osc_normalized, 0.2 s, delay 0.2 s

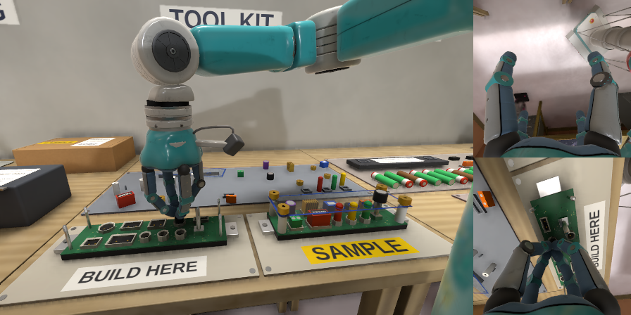R 397 -198 893, 3 0 -100, 15 99 0, 2, tips 0 -8 122, 9 0 123, 0 7 122, -8 0 125. L 311 398 1149, 0 0 -100, 0 -100 0, 126, tips 0 73 123, 73 0 123, 0 -73 123, -73 0 123. Base. Head -46 17. Camera 142 -67 1058, 67 -69 -29, -72 -70 0

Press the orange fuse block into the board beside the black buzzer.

[-0.003, -0.002, 0.029, 0.000, 0.000, 0.000, 0.73, 0.000, 0.000, 0.000, 0.000, 0.000, 0.000, 0.000, 0.000, 0.000, 0.000, 0.000, 0.000, 0.000, 0.000, 0.000, 0.000, 0.000, 0.000, -1.00, 0.000, 0.000, 0.000, 0.000, 0.000, 0.000, 0.000, 0.000, 0.000, 0.000, 0.000, 0.000, 0.000, 0.000, 0.000, 0.000, 0.000]
